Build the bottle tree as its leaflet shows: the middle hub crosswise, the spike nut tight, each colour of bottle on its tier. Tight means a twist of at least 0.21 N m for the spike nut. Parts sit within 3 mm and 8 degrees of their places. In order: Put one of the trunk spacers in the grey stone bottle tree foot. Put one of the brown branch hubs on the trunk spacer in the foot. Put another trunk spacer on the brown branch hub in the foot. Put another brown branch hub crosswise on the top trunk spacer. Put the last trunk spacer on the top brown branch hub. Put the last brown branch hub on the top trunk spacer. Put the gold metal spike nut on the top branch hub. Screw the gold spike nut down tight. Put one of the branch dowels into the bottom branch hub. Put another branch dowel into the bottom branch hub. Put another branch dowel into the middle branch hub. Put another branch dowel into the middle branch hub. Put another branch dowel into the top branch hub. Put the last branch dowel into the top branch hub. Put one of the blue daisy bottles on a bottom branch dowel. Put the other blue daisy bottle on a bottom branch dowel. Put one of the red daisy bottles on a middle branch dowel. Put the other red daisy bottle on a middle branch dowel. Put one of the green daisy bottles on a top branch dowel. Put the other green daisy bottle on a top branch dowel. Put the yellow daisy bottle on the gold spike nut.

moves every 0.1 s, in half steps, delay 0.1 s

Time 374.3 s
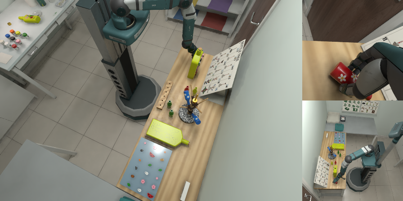C566 R574785469503600493598499522029t516523624i521567626m504567626e529646461

R498504504486480496500
R498502504483476492500
R496502504481474490500
R496504502481472490500
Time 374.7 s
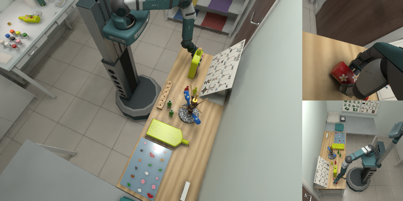C566 R574785469508598483593499537029t516523624i521567626m504567626e528647462

R496504502479472489500
R496502502479474488500
R496502502479474488500
R496504502479474488500
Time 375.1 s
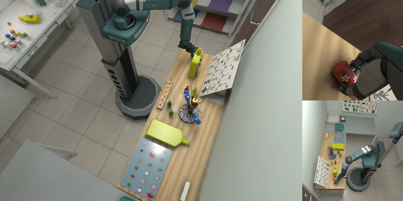C566 R573786469521594471583499555029t516523624i521567626m504567626e528648463

R494504501480476484500
R494504501482478482500
R494504501482478480500
R494506501480478480500
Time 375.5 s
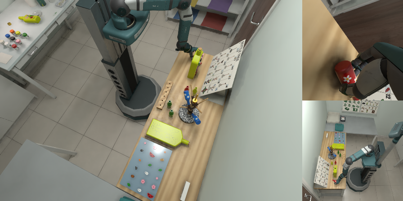C566 R573786469537586463572499570029t516524624i521567626m504567626e528651465

R494506501482480482500
R496504500484484484500
R498504500489490489500
hold
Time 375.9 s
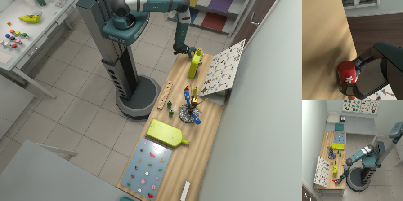C566 R573786470553574459561500579028t516524624i521567626m504566626e527656466

hold
Rt501508499i499494499m501496499
R500496500t501512498i499492498m501495498
R500472498t501513498i499491498
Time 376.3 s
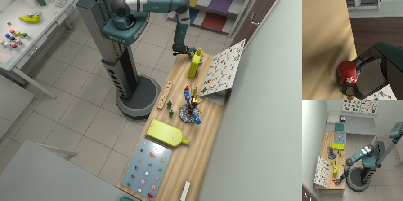C566 R573786470556572459560500580028t516524624i521567626m504566626e527657466

R505446495502502500500t501511498i500493498m500496498
R524422485506510503500t500509498i500494498
R542408471511518507500t500510498m500497499
R557402458517524510500
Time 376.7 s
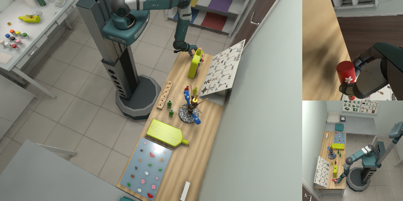C566 R574776468554573458562499579027t516524625i521566626m504565625e528647465

R564400449519530512500t501512498i499493499
R567400445521530512500t501513497i499492498
R567402441521532512500m500496498
R564406433521534512500
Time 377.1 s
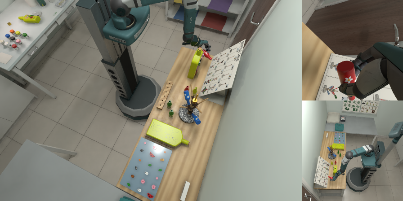C566 R587755459539583460577495564027t516524625i521567626m504566625e527625457

R555410422523538513500
R543418408527544513500i500492498m500496499
R532426395529548511500
R518440383529552509500
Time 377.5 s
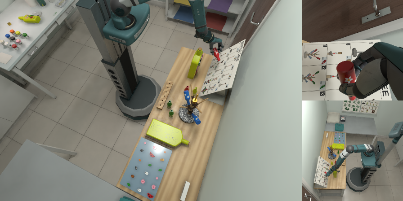C566 R598737443520592467592494539027t516524625i521566626m504565625e522610447

R504454376529554509500
R493468372527554509500
R481476369527556507500
R477480366528556505500
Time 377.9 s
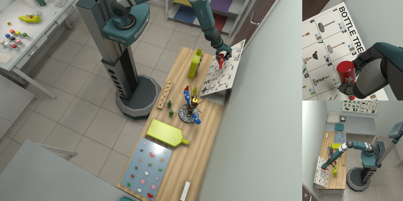C566 R599727419503599484600497499027t516524625i521566626m504565625e518604434

R475484366526556505500
R473486366526556505500
R473484368526558505500
R473484368524558503500
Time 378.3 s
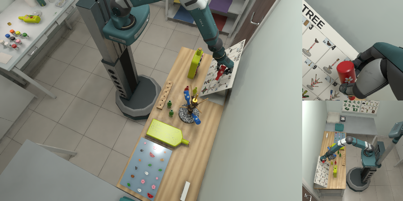C566 R594723392496600505591505458027t516524625i521566626m504565625e513604421

R471484370522556501500
R472488382520550500500
R473492400516542502500
R474502430510528501500
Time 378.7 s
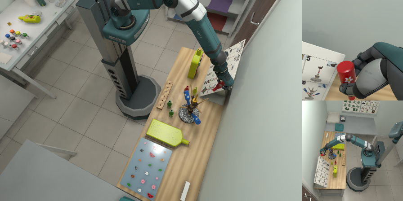C566 R589720366501597523566517427027t516524625i521566626m504565625e509608409

R476510461504516500500t500511498i500493498m500497499
R484510482t499510498
R493504493500502500500t499509498i500494498
Rt500510498
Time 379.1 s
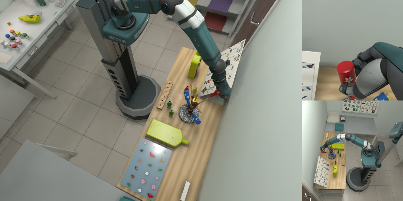C566 R584721356504596528555522419027t515524625i521566626m504565625e507611404

Rt501510498
hold
R498500500500496504500
R496502498501492508500
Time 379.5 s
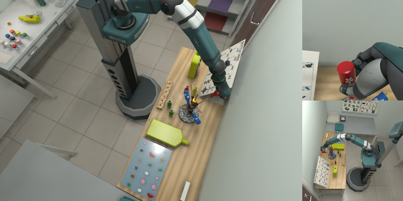C566 R584721356504596528554522419028t515524625i521566625m504566625e507611404

R496504498501490510500
R496506498503490510500
R492508497501492508500
R489510495501496506500
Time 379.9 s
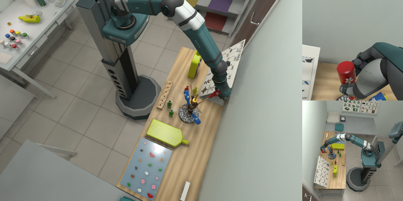C566 R583722356496596529558526423028t515524625i521566625m504566625e508613403

R485514494
R481520494
R469530492498500500500
R459538489496502498500
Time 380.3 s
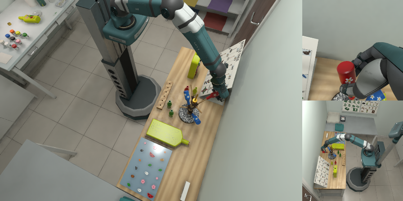C566 R580725355492595530559528424028t515524625i521566625m504566625e508614402

R455542487
R457540487498502500500
R467532490498502500500
R475522493t502510498i499494499
